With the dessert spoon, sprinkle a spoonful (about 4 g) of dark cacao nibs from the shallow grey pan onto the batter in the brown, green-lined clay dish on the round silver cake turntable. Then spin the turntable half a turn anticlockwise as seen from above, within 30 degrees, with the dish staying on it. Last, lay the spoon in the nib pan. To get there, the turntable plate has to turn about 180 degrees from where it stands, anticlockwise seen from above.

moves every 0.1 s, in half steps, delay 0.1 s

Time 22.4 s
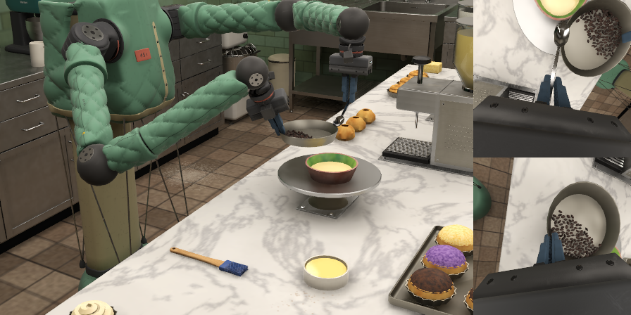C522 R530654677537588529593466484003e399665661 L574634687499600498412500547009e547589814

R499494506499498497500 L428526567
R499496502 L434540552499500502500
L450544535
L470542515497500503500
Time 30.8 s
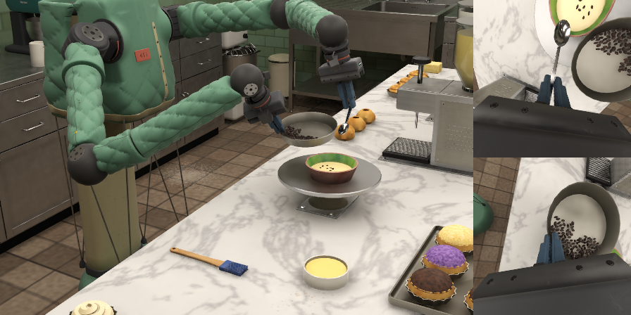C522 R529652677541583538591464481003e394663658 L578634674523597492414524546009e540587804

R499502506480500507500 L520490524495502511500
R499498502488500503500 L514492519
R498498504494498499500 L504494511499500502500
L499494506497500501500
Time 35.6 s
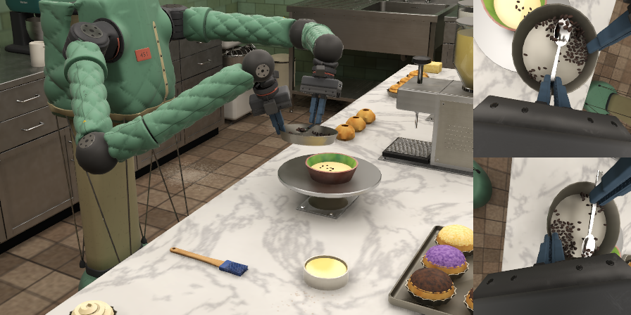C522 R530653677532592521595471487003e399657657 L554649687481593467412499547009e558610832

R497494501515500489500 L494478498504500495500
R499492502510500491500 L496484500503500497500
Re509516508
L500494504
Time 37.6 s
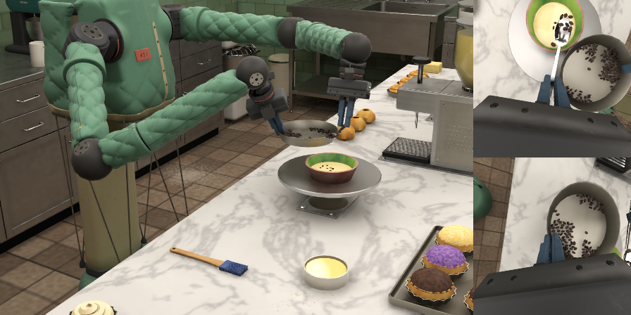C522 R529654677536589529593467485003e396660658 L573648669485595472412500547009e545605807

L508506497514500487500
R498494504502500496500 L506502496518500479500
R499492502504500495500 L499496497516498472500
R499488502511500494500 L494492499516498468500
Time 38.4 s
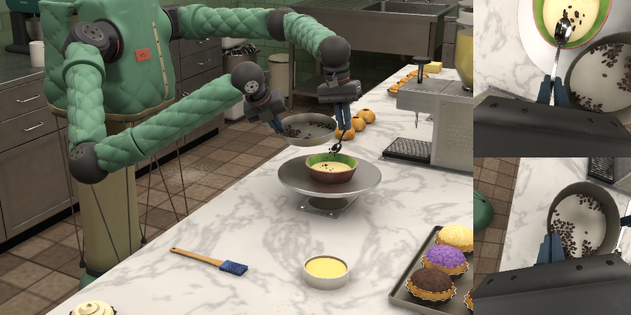C522 R529651676543579543590463478003e393665659 L573648667521598495414521546009e535594796

R498488499517500490500 L488490502509494480500
R498488499517500490500 L487488501509496480500
R497484497524500489500 L482486501512494477500
R496482494530500485500 L475486498514490471500
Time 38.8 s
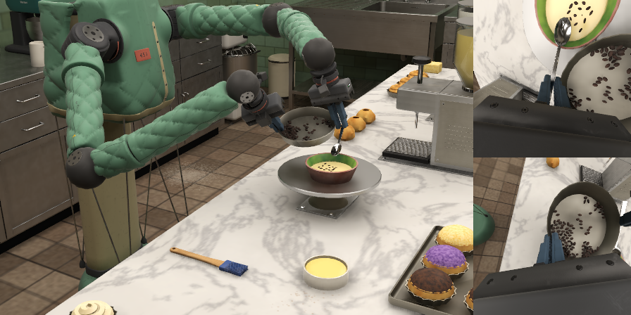C522 R528650675547569555588461473003e390669661 L570646666537593503416532545009e531590792

R498484490531500483500 L470484494518490477500
R499484491527502483500 L471482492522490485500
R502488494519504486500 L473486493521492492500
R507490499511504489500 L474486495518494494500
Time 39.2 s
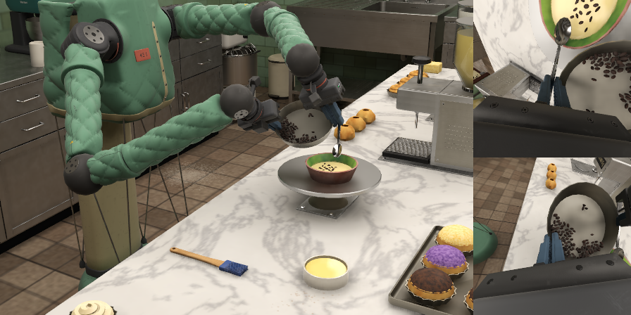C522 R526648673552553567585461465003e388675663 L568643664550585519418538543009e519589781

R508490501505502493500 L481488503506498502500
L490488513494504508500
R512494507494502498500 L502486520484508513500
R512496507488504502500 L509482524480510515500
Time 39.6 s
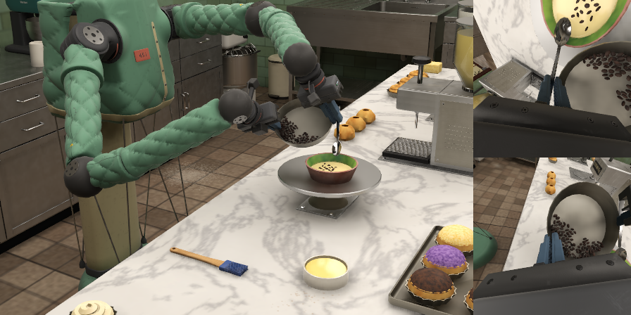C522 R527648673552551569585460466003e388675664 L567641664550585518418538543009e518588781

R509500508478506506500 L517478522481510520500
R505502509470504509500 L520478519483510523500
R502506512467500512500e526472489 L524480521488508523500
R502506512466500514500 L527482524490506519500
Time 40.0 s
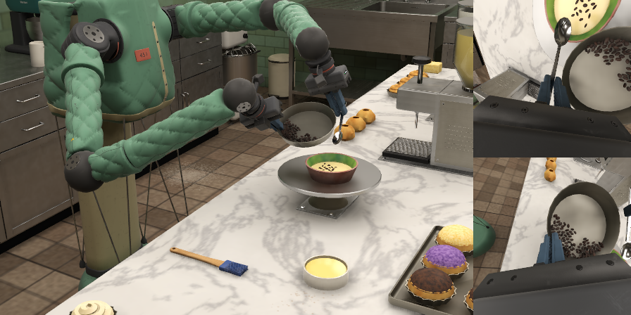C522 R528649675550565558587460470003e389671662 L571637668538592504417532545009e530585792

R503508512464500513500 L531484529490504518500
R502506510465500511500 L532484533492504518500
R502504510469500511500 L530484532493504517500
R501504509475500509500 L524486530493504512500
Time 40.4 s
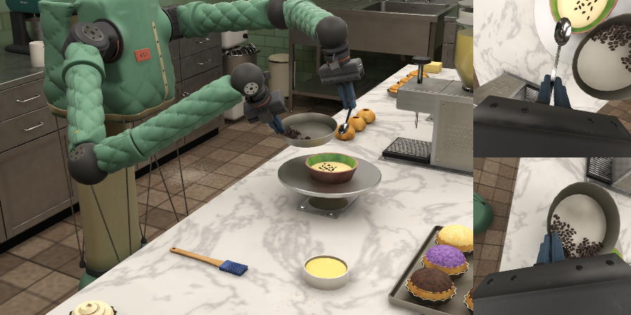C522 R529652677541584537591464481003e394662658 L579634674524597497414523546009e538586802

R499502506482500506500 L518490523494502508500
R498498504488500502500 L510492517497500507500
R498496504 L504494511
R498496504498498499500
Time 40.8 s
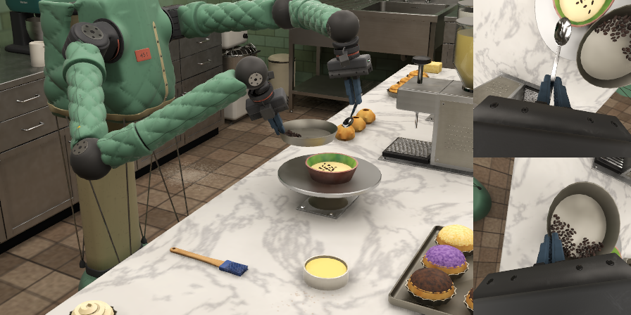C522 R529654677537588529593466484003e395660657 L582633677519598494413520546009e541587805

hold
L500496504
hold
hold
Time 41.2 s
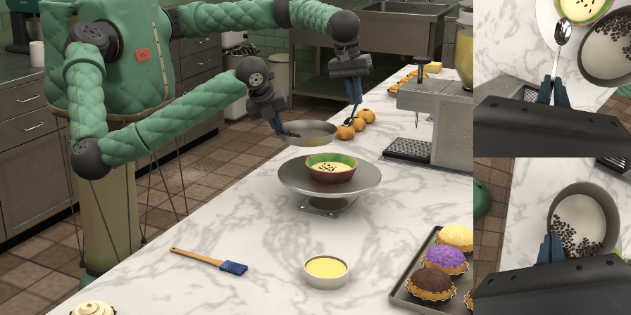C522 R529654677537588529593466485003e396660657 L582633677519598494413520546009e541587805

hold
R499494502
L494496508502502505500
L489496515509502515500
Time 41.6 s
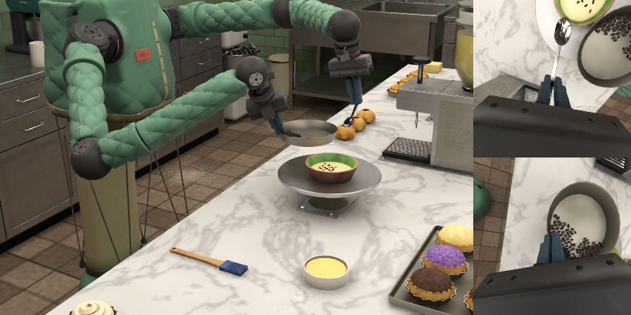C522 R529654677537588529593466485003e396660657 L582633677518598495413518546009e541587805

L486498522513500521500
L485498524517500522500
L474498535514500517500
L449500554510500507500
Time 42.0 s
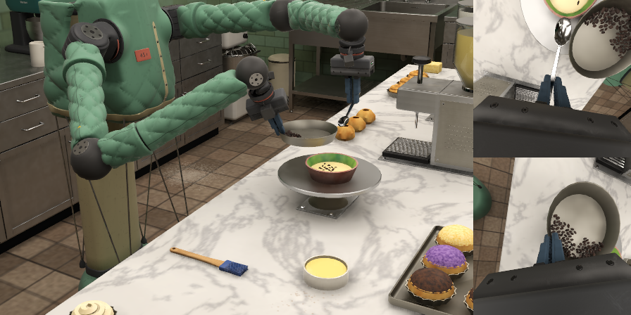C522 R529654677537588529593466485003e396660657 L578633681504600505412501548009e539588802

R498492504 L435510570
L429520570
R499492502 L431534560
L442542545498500504500
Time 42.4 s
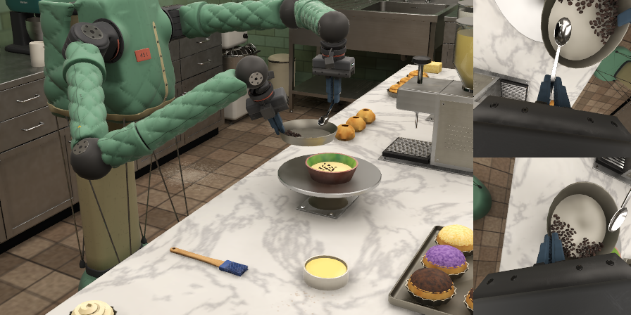C522 R529653677537588529593466485003e395660657 L565638695504600506412501548009e550590819

L459544526
L477538508497498503500
L487526495495500502500
L491512490492500503500
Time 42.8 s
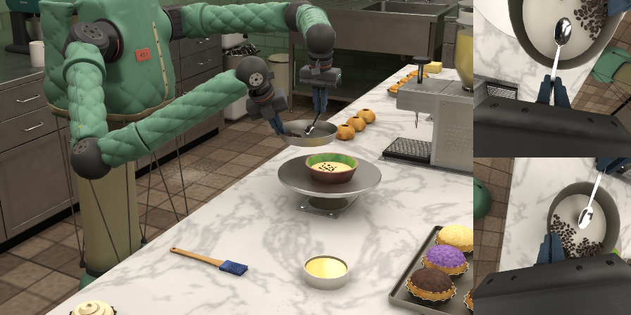C522 R529654677537588529593466485003e396660657 L559646697502600505412500547009e553594822

L488508486491500505500
L487506484491500505500
L485506478491500505500
L485504474492500503500
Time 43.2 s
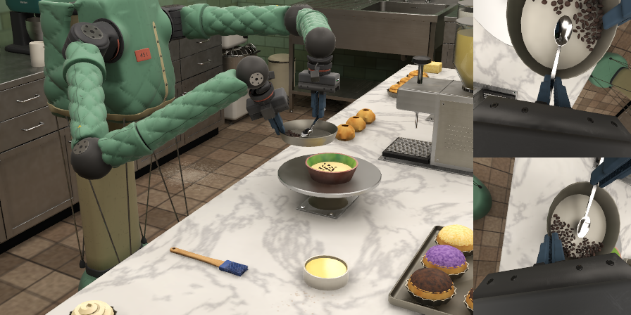C522 R529653677537588529593466485003e396660657 L557648693499600498412500547009e553598821

L484502471495500502500
L480500470495500502500
L482500475
L486500481496500500500
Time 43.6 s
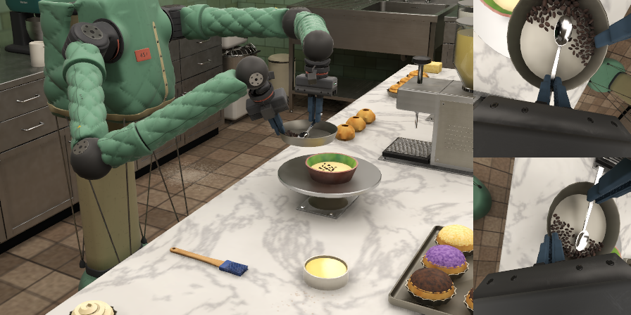C522 R529654677537588529593466485003e396660657 L553649686497600495412500547009e550599817

R499494506497502501500 L491502490492500503500
R499494506492502503500 L496504498488500508500
R502494505487500505500 L500504504483500510500
R502494505483498508500 L501504507479500513500
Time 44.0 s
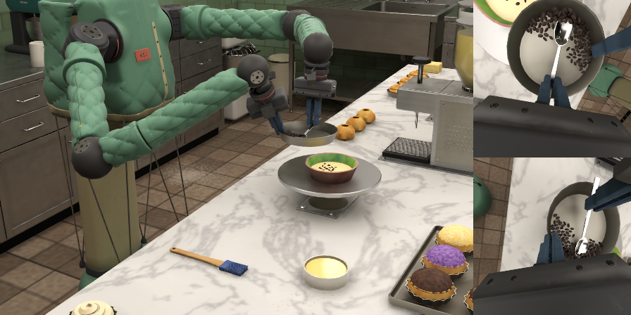C522 R530653677534591524594469485003e397658657 L552651684493599487412500547009e552602819

R501496507481498509500 L501508507477500514500
R500494504481500509500 L500510504477500514500
R498496504483500508500 L498508504477500512500
R498494504486500507500 L498506504483500510500
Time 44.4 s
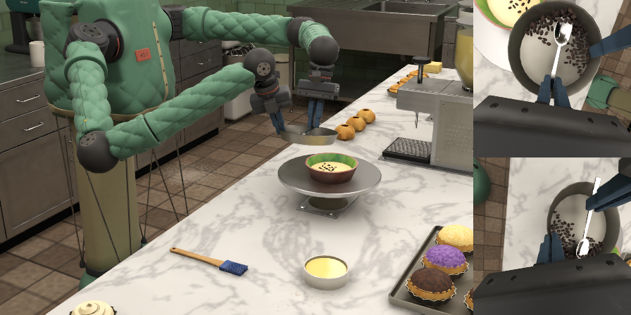C522 R530654677527595513596474489003e401654657 L553653685485595474412499548009e555609826

L500502504488500508500
L502498510494500504500
R499494502504500495500 L503492512
R499494502507500494500 L503488514501500498500
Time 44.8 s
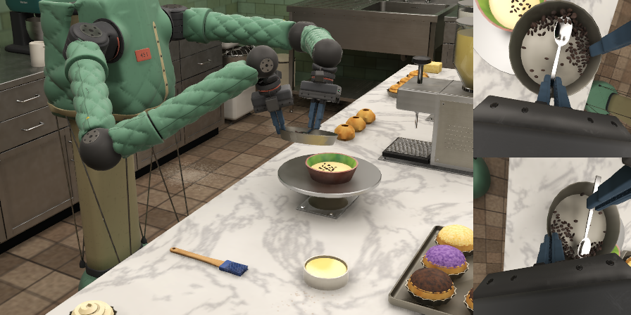C522 R530654678524597509597476490003e403652656 L553654686480592467412498548009e557614831

R499494502509500493500 L502484512503500497500
R497494501513500490500 L501480507506500496500
R497494501516500487500 L499476502507500494500
R497494501519500486500 L496472498507500494500
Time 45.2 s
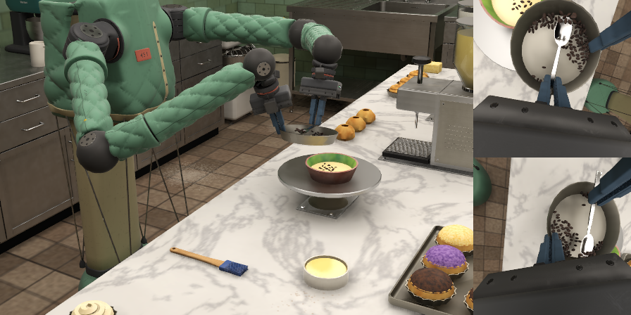C522 R530654677529594517595472488003e400654656 L554651687482594470412499548009e558611831

R497492501519500486500 L494474498507500494500
R497494501515500489500 L496478498
R499494502508500492500e505520509 L497486501503500497500
hold
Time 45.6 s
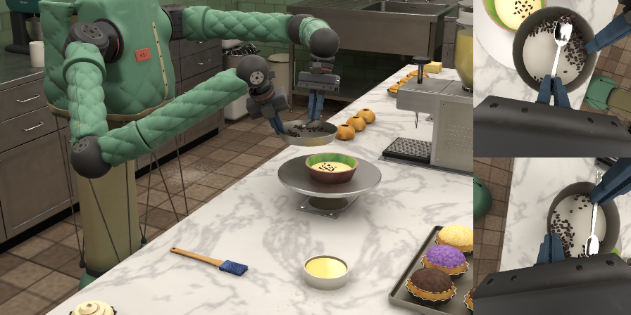C522 R529653677536589528593467484003e396658657 L553647686486595473412500548009e556607828

hold
hold
hold
hold
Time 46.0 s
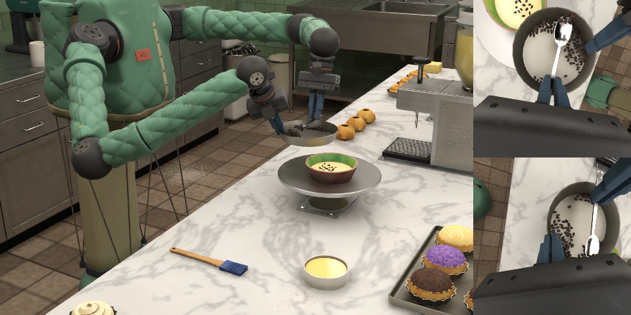C522 R530654677536589528593467484003e396660657 L553647686486596474412500548009e556606828

hold
R498494504501500498500 L497496501
hold
hold
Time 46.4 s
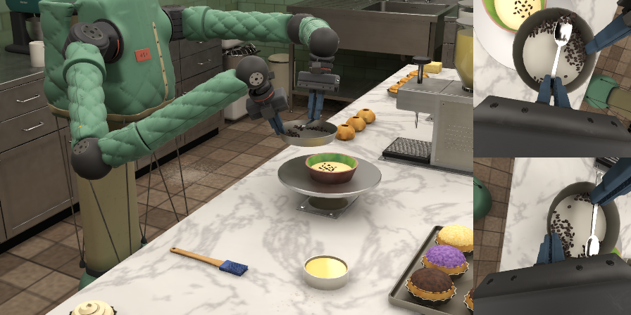C522 R529653677536589529593467484003e396660657 L553647686486596474412500548009e556606827

R499494502
hold
Re508496506 L501496503
L509494495
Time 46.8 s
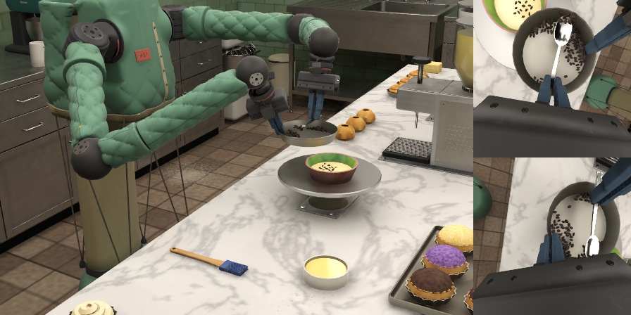C522 R529654677536589529593467484003e396659657 L553647686486596474412500548009e556606827

L520492484500498500500
L533492475
L542492468501500498500
L543494466
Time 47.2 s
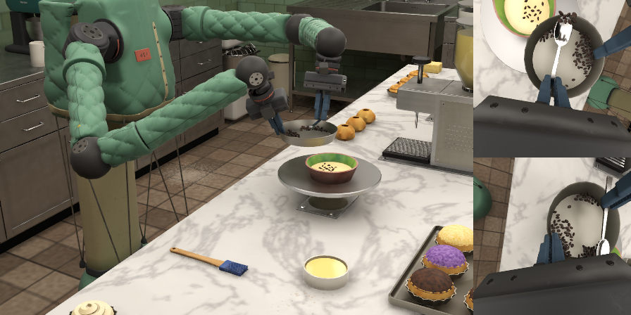C522 R529653677537589529593467484003e395659657 L558646681486596475412500547009e554605823

L543496466501500498500
L541500470
L540502472501500498500
L538502477
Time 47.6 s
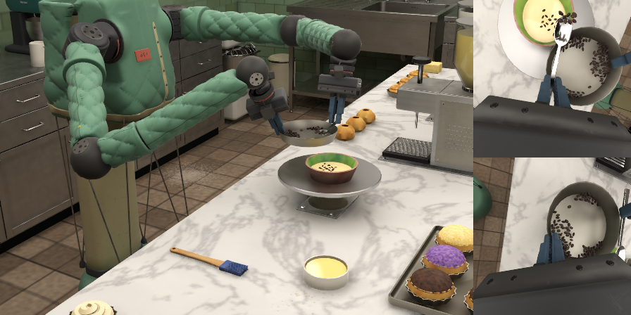C522 R529654677536589529593467484003e396659657 L568646673486596476412499547009e548604813

R499494506 L529504482502498496500
R492494514 L520506489506498496500
R483494525 L513506495509500493500
R465492546 L506504496513500484500
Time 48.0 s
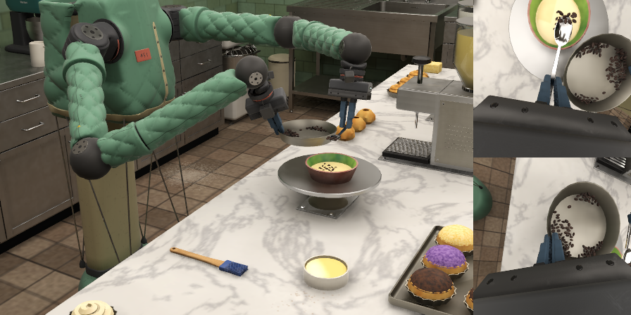C522 R528654678536589529593467484003e395659657 L574649669488597479412499547009e543604804

R448492565 L503502497517500477500
R436494579 L498498499517498470500
R433500585 L496492500515496465500
R445522577e464526513 L490488502513496464500
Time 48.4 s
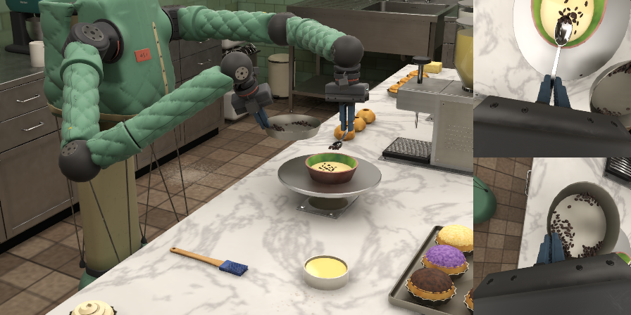C522 R516653694537589528593466484003e386661656 L574649668509599492412512546009e536598797

R459546561 L487488501515496465500
R479552534 L487488501513494471500
R492550514 L483494499510494476500
R502542501 L488490502507494479500
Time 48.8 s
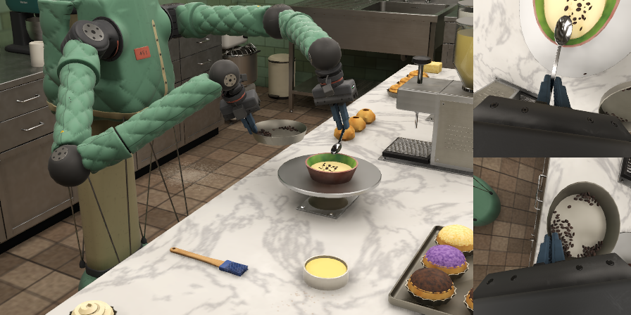C522 R510663702537589529593467484003e380665658 L572648667529596500415526545009e533593794

R504540502 L487488501507496479500
R503538503 L486488503508496482500
R501538503 L483490504508494482500
R500540500 L484490502508492482500
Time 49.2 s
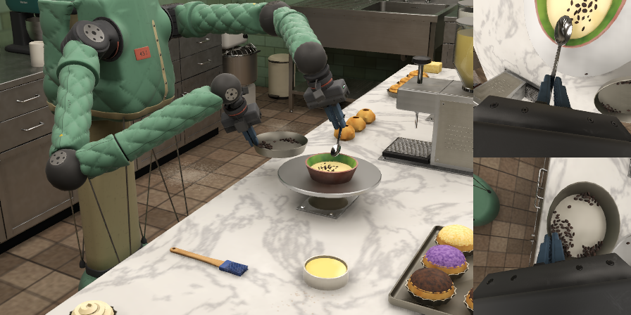C522 R511672701536589529593467484003e377668660 L570646667542590507417535544009e530589791

R502544501 L483490499508494482500
R504552500 L484486497513492484500
R504558500 L486484496518490488500
R502548501 L482484492519490491500
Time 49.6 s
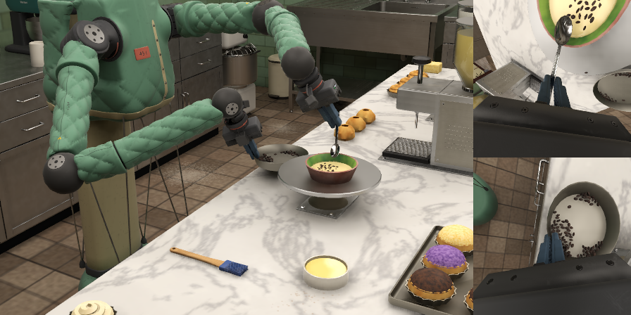C522 R512685701536589529593467484003e374673662 L566644665553583519419541542009e521588782

R502528501 L485484496515492491500
R501516503 L494484504504498495500
R500510504 L507480514495502502500
R502502505 L519476521486506507500
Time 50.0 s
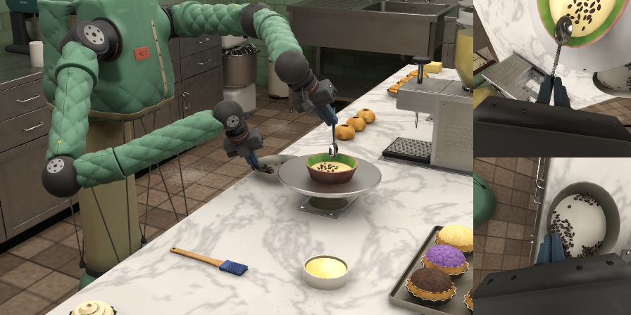C522 R512691700537589529593467484003e373675663 L565641665555580524420542542009e517587779

L519474521483508510500
R498496504499500497500 L516478518485508509500
R497496501 L510482513489506506500
L504488506492504503500
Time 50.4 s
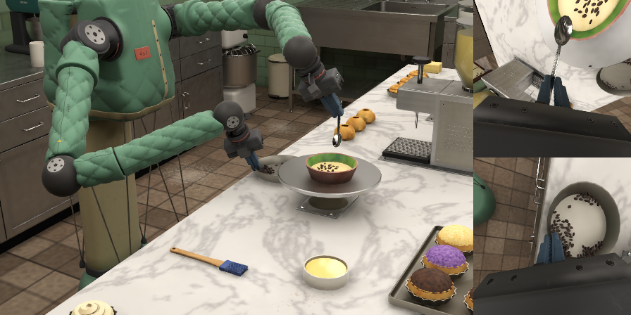C522 R512691701537588529593466484003e372675663 L569637668551585513420542542009e526583788

hold
R499496502 L498498504
hold
hold
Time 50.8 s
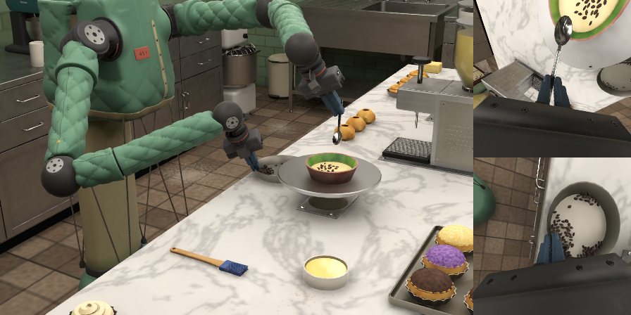C522 R512691700537588529593466484003e372675663 L569637667551586511420542542009e527583789

L499496506
R500498504500500500522
hold
L498496504
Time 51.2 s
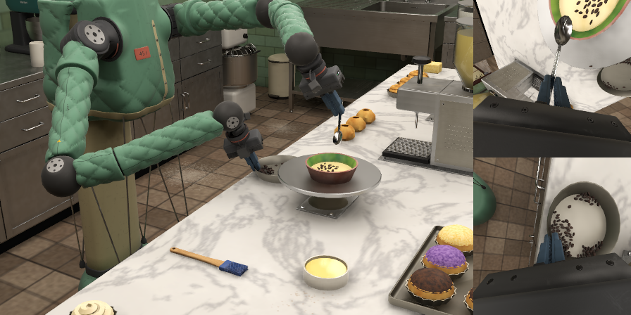C522 R512691701537588529593467484011e372675663 L569637668551586511420542542009e527583789

hold
R496490498 L497496512499500502500
R493478497 L495496522499502506500
R486458492500504500500e498492495 L494498545497508512500
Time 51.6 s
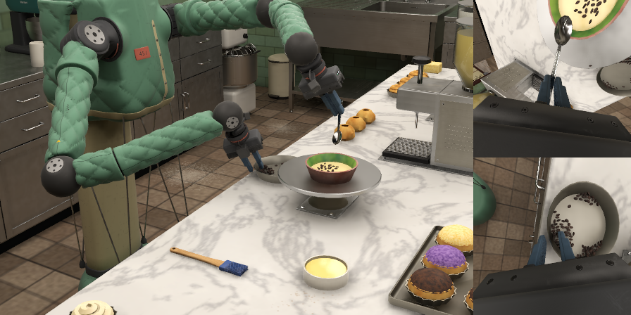C522 R512691700537588529593466484025e372675663 L569637669550586511419541543009e528583790

R478434484500508500500e493484491 L490500570496512520500
R484428482502518501496 L488500595494514528500
R499446487504528500500 L484502604493516532500
R510462491507536499493 L483508610492516534500
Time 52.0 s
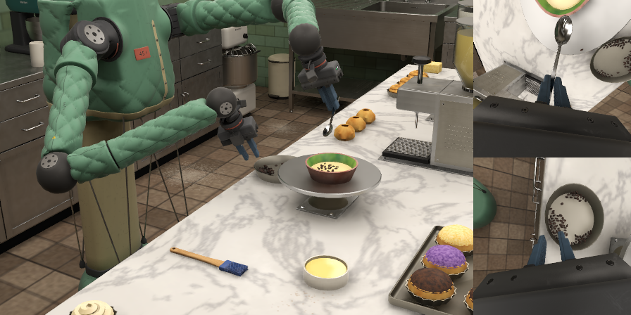C522 R509678696540588526590467472021e370670660 L566638686535594503418529550009e546582813

R515468491507540499500 L482514612495516533500
R515468491507540499500 L483518610496516531500
R515468491507540499500 L483524612494516530500
R514468493507540499495 L483528612495514528500
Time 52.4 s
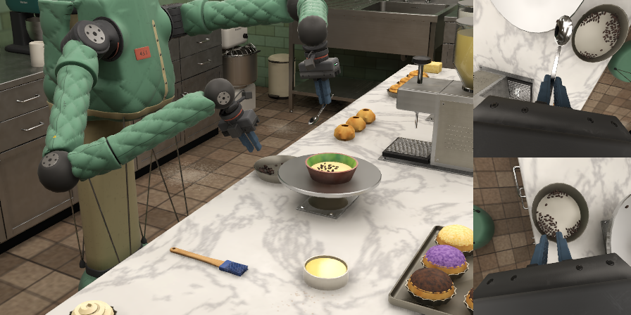C522 R512672694547586518578468446018e372671660 L563642709514599496420514559009e559589839

R513468495507540499500 L483532610495512526500
R514468493507538499497 L484534604496512524500
R513468490507538499500 L485534596498510521500
R513468490507540499500 L489528578497508516500
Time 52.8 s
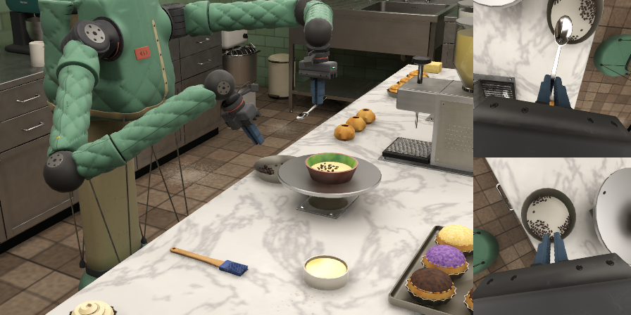C522 R515666692552585508559471425009e376671661 L560649730497600492424503565009e566598861

R512468492507540499500 L491518553497506512500
R512470492507540499500 L494508530
R512470492507538499500 L496502514501502503500
R512470492506538501491e547512512
